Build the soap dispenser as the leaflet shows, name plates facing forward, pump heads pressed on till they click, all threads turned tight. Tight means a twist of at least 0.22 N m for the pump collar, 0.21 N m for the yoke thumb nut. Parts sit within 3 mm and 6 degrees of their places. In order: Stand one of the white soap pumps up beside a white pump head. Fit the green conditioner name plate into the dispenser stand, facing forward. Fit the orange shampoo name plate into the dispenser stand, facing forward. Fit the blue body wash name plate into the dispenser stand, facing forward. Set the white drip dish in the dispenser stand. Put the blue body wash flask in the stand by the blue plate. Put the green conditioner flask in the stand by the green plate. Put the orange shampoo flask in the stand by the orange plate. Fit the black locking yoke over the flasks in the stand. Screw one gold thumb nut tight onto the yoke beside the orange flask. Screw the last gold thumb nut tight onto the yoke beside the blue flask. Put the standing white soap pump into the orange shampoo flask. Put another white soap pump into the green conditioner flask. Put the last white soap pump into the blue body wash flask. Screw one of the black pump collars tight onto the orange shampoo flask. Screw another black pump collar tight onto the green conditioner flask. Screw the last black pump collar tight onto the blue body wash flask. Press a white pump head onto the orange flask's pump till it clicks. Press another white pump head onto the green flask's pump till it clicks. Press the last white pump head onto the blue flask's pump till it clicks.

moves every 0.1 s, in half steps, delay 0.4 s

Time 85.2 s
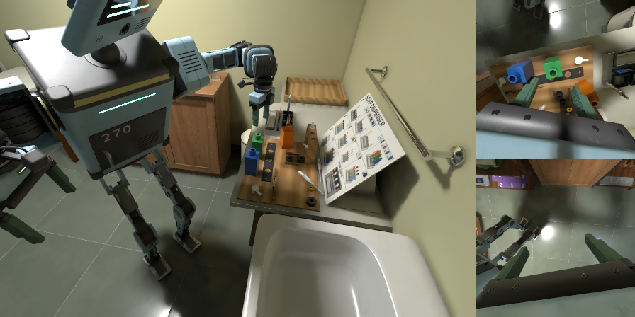C539 R408587321515599501505500400110e331558300 L525609444500600500553500585065e515563520

L488550461499494501500
L494536478
L496518490
hold
L500502500
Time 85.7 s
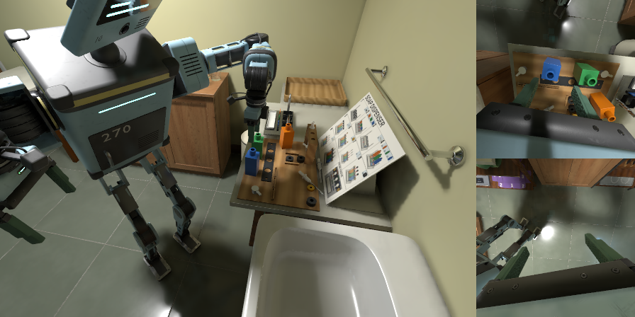C539 R408587321515599501505500400110e331558300 L518615424499600499532501595065e526554501

hold
hold
hold
hold
L500508500
L500518500501500499500
